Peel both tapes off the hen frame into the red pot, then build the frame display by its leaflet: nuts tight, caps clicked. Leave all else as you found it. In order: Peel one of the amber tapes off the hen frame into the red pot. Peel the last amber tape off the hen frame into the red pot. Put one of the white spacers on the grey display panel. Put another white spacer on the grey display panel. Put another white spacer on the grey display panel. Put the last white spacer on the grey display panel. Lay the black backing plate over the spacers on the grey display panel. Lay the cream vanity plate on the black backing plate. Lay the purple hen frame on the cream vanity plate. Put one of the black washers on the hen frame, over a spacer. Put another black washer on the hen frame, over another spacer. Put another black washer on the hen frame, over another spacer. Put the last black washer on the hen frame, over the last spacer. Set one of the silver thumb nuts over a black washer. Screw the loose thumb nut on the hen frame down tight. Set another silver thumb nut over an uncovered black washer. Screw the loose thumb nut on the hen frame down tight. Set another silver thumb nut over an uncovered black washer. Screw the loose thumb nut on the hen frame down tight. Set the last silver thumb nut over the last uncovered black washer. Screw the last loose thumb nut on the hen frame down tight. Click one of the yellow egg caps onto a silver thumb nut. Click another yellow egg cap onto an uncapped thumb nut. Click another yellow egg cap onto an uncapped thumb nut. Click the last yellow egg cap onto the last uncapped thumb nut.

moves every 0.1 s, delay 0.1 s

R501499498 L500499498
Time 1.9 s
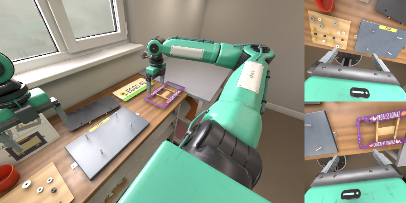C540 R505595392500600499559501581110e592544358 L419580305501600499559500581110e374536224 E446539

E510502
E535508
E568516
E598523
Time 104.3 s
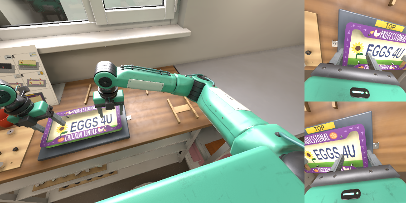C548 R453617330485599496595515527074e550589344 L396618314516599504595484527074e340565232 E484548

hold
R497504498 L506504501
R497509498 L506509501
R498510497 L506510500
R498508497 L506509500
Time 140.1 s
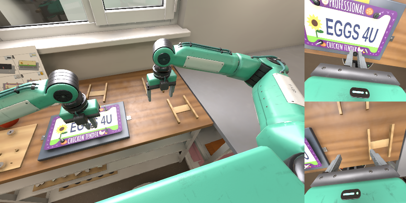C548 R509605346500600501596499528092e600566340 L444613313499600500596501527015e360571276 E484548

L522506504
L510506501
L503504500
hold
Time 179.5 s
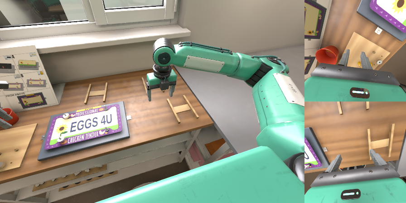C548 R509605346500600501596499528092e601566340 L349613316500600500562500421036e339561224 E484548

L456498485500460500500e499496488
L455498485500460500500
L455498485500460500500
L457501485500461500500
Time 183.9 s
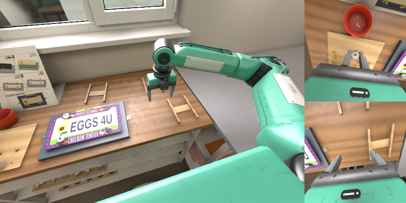C548 R509605346501600501596499528092e601566340 L338613312499600500596501527024e339560220 E484548

L551498514
L551499515
L551499515
L551499515
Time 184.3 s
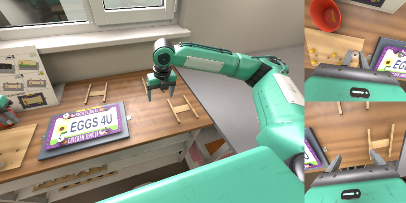C548 R509605346500600501596499528092e601566340 L360613319499600500596501527024e340561230 E484548

L551499515
L550499514e508500535
L550499514500500500500
L551498515
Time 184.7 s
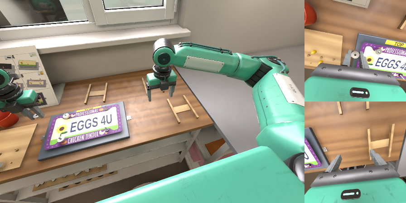C548 R509605346500600501596499528092e601566340 L383613325499600500596501528024e343561244 E484548

L551498515
L549499514
L549499514
L550499514e522500541
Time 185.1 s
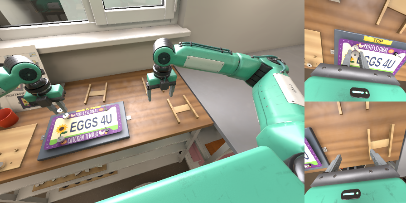C548 R509605346500600501596499528092e601566340 L405612332499600500596501528024e350563261 E484548

L550499514e523500539
L550499514e526501539
L549500514e528500538
L547500514
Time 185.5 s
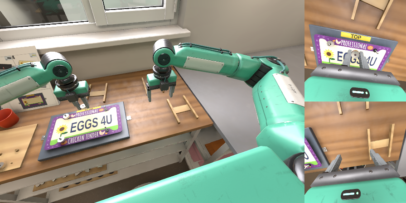C548 R509606346500600501596499528092e601567340 L427613339499600500596501528024e361563278 E484548

L537501511
L526503507
L513505503
L505505500
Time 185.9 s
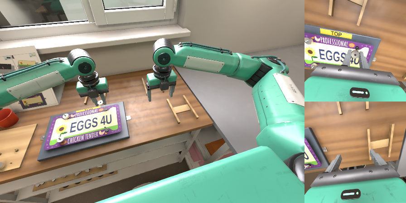C548 R509605346500600501596500528092e600566340 L441614343499600500596501527024e369564287 E484548

L501503499
hold
hold
hold
hold
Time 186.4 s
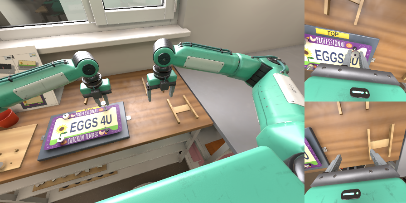C548 R509605346500600501596500528092e600566340 L442615344500600500596500528024e369564287 E484548

L499499498
L498499498
hold
hold
hold
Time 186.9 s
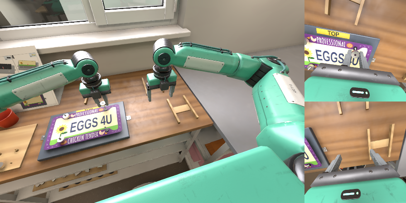C548 R509605346500600501596500528092e601566340 L441615343500600500596500527024e368564286 E484548

L500505499
L501509499
L500509500
L500505500
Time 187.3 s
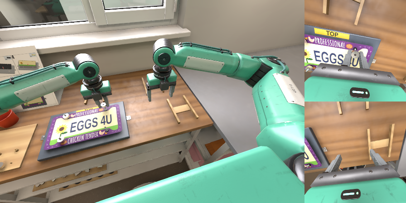C548 R509605346500600501596500528092e601566340 L442619343500600500596500527024e369566286 E484548

L500502499
hold
hold
hold
L500505499
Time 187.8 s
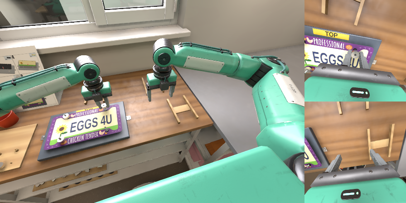C548 R509605346500600501596500528092e600566340 L442619343500600500596500527024e369567286 E484548

L500510499
L500509499
L500505499
L500502499
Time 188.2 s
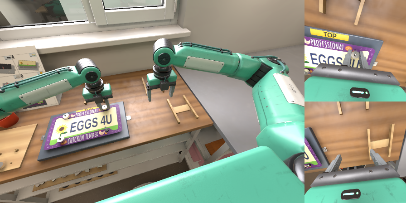C548 R509605346500600501596500528092e600566340 L442623343500600500596500527024e369568286 E484548

hold
hold
L500502499500500500512
hold
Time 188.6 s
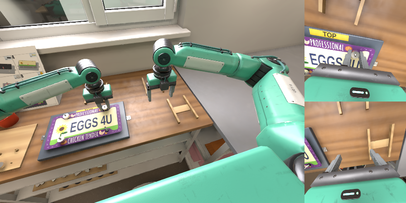C548 R509605346500600501596500528092e600566340 L441623343500600500596500527028e369569286 E484548

hold
L500498499
L501498504
L504498513
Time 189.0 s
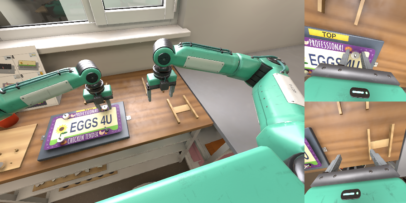C548 R509605346500600501596500528092e601566340 L442623344500600500596500527036e369569287 E484548

L508499516
L513499512
L519499506
L521499497e512499510
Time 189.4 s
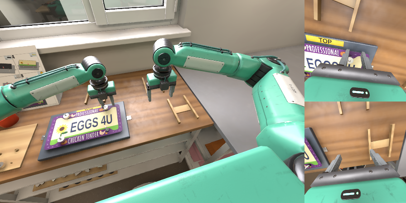C549 R509605346501600500596499528092e601566340 L446623350499600500596501527037e375569291 E484548

L517499488
L512499480
L504499477
L498500480
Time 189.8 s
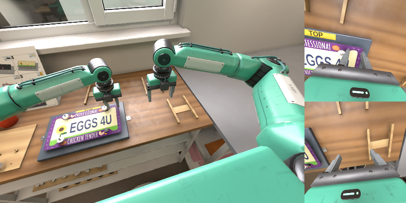C548 R509605346500600501596500528092e600566340 L451624344500600501596500527035e375569292 E484548

L491500484
L484500489
L481500497
L483500506
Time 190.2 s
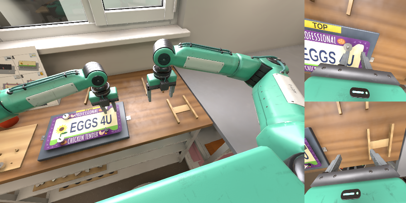C548 R509605346500600501596500528092e600566340 L447624340500600499596500527036e370570288 E484548

L486499515
L491499521
L499499519
L506499516
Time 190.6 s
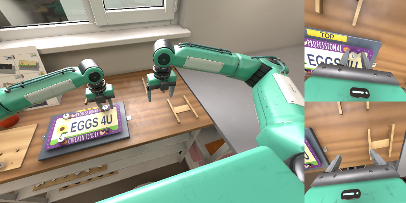C548 R509605346500600500596499528092e601566340 L443624346499600499596501528038e371569288 E484548

L514498511
L521498505e515498513
L520498495e509498508
L514498485
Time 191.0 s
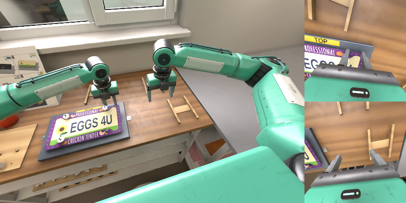C549 R509605346500600500596500528092e600566339 L449624349499600500596501527036e376568292 E484548

L508498479
L503498479
L497500481
L489500485
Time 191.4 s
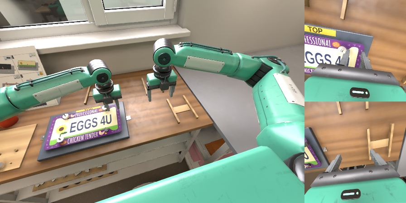C548 R509605346500600501596500528092e600566340 L451623342500600501596500527035e374569291 E484548

L482500492
L480499500
L483499509
L487499518
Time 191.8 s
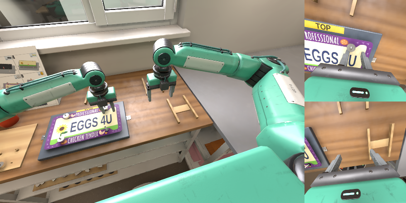C548 R509605346500600501596500528092e600566341 L445624340500600499596500528037e370569288 E484548

L495499521
L501499518
L508498514
L516498509e513496512
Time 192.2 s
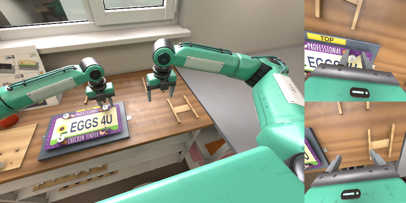C548 R509605346501600501596499528092e601566340 L444624349499600499596501528038e373569290 E484548

L520498501e513498511
L518498491
L513499483
L508499478
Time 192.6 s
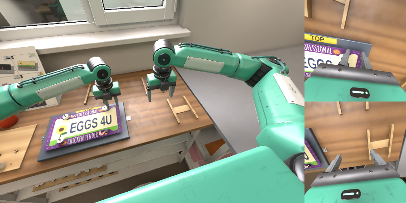C549 R509605346500600500596500528092e600566339 L450624347500600500596500527036e375569292 E484548

L501499477
L495500478
L486500482
L478499491
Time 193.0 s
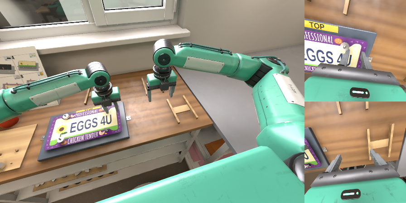C548 R509605346500600501596500528092e600566340 L449624339500600500596500527036e371570288 E484548

L478499502
L484499513
L491499514
L497499507
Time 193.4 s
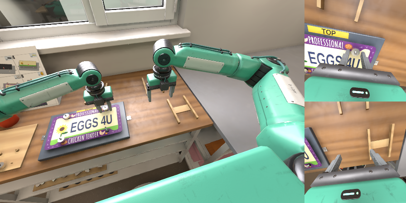C548 R509605346500600501596500528092e601566340 L442624343500600500596500527036e369570286 E484548

hold
hold
hold
L500499499500500500476
hold
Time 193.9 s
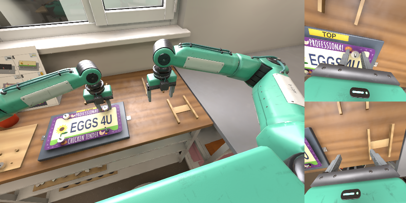C548 R509605346500600501596500528092e601566340 L442624343500600500596500527036e369570286 E484548

hold
hold
L500499499500512500500e500495501
L500499499500534500500
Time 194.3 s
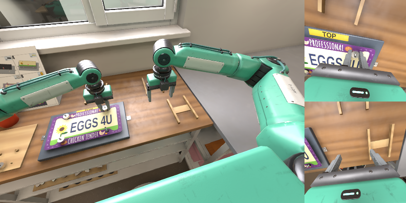C548 R509605346500600501596500528092e601566340 L442624343500600500597500525023e369568286 E484548

L500499499500549501500
L500499499500553501500
L500499499500554501500e502497502
L500499499500554501500
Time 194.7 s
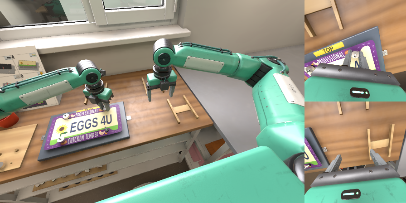C548 R509605346500600501596500528092e601566340 L442624343500600500589500454023e369567286 E484548

L500499499500554501500e500495501
L500499499500554501500
L501499499500542501500
L501499499500520501500
